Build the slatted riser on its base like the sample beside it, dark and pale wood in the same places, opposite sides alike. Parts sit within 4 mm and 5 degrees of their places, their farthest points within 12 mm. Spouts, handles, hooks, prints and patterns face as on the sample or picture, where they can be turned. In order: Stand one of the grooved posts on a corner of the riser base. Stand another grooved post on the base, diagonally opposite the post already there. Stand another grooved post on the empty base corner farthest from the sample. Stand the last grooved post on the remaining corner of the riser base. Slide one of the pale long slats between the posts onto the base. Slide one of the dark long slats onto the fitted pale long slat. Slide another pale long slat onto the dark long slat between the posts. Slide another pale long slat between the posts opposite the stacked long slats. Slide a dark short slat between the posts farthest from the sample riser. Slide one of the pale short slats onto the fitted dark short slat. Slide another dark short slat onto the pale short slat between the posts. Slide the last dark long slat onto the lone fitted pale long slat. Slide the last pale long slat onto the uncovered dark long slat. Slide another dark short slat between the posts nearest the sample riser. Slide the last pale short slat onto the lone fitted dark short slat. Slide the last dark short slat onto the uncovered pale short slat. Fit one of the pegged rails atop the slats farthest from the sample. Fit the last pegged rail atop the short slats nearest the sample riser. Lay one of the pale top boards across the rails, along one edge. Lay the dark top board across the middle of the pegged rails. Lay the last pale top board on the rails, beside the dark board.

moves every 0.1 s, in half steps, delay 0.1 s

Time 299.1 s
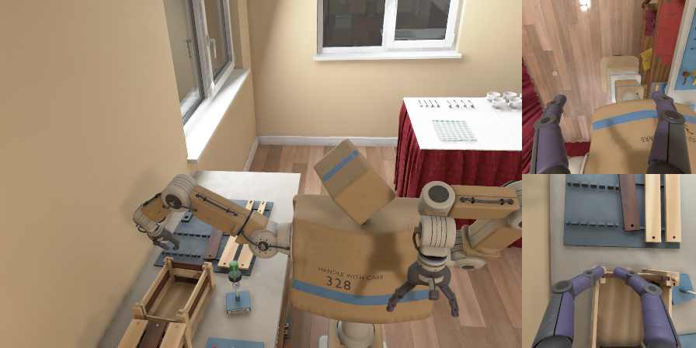C531 R394773583515591539597493478013t500485646i500514646e428677534 L584709440500600500401500515126t500575646i500426647e638645456

B450500501
B444499500
B439499500
B436500501
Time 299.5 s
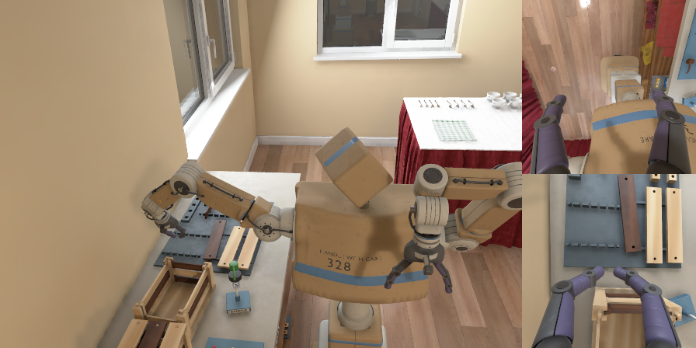C531 R396773601515591539597493478013t500485646i500514646e430677550 L587710458500600501401500515126t500575646i500426647e641645472

B431500501
B431500500
B428500500
B429500500
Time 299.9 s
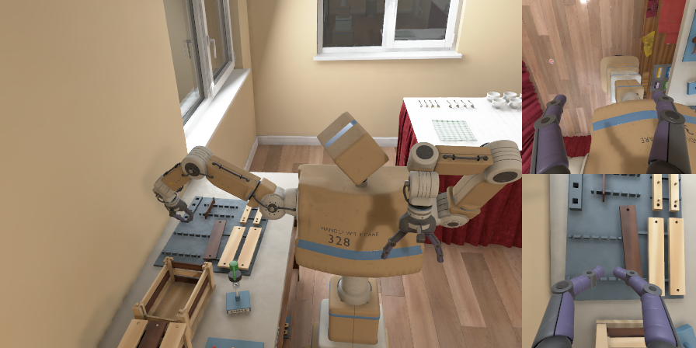C531 R401773633515591539597493478013t500485646i500514646e436676586 L592709491500600500401500514126t500575646i500426647e646645508

B429499501
B429499501
B433500500
B437500500
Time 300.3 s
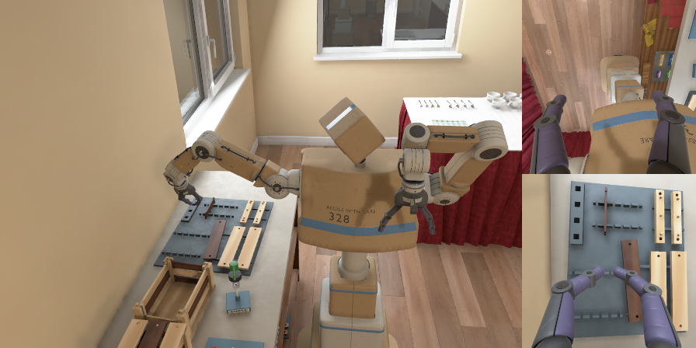C531 R405773663515591539597493478013t500485646i500514646e440676615 L596709521500600500401500514126t500575646i500426647e650645538

B440500500
B445500501
B451500501
B457500500
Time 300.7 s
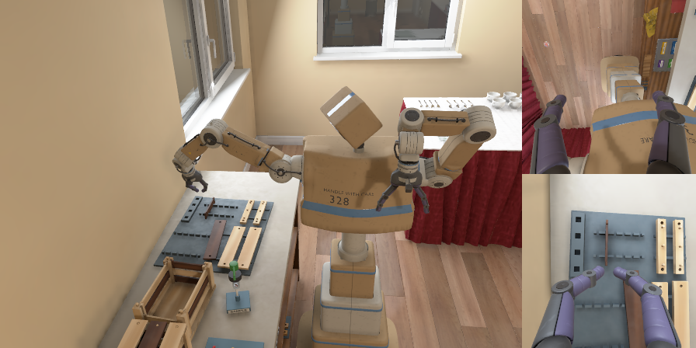C531 R408773688515591539597493479013t500485646i500514646e443676638 L600709546500600500401500514126t500575646i500426647e654645562

B465500500
B472500500
B481500500
B489500500
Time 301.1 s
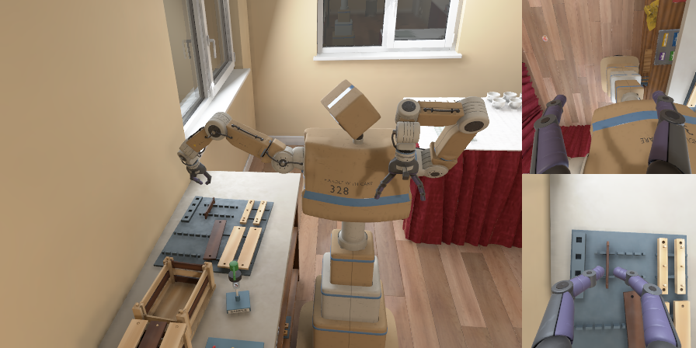C531 R410773702515591539597493478013t500485646i500514646e445676651 L602709560500600500401500514126t500575646i500426647e655645574

hold
hold
hold
hold
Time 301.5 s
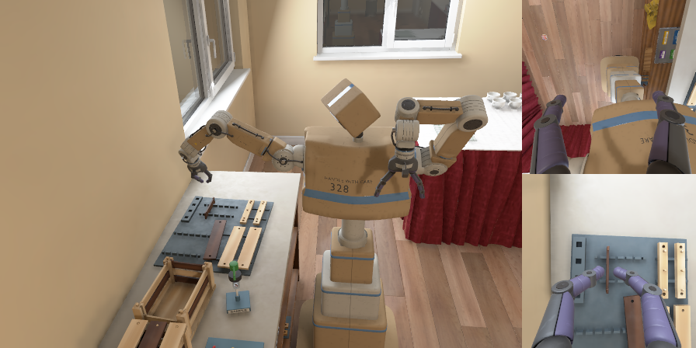C531 R411773703515591539597493478013t500485646i500514646e445676652 L602710561500600500401500514126t500575646i500426647e656645575

hold
R504514501
R506532499
R507552497
